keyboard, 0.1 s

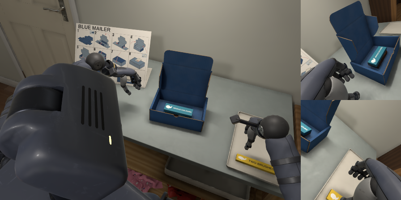R 376 677 499, 0 100 1, 35 0 94, 58, tips 15 10 125, 22 83 125, 4 84 125, -12 84 122, -27 86 109. L -68 663 759, 27 96 -12, -78 14 -62, 33, tips 15 -23 125, 20 -71 126, 4 -71 125, -13 -71 121, -28 -74 110. Base. Camera 1601, 1 69 72, 100 -1 0

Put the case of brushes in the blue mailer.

R> d14 f10 s10 e1 L> x1
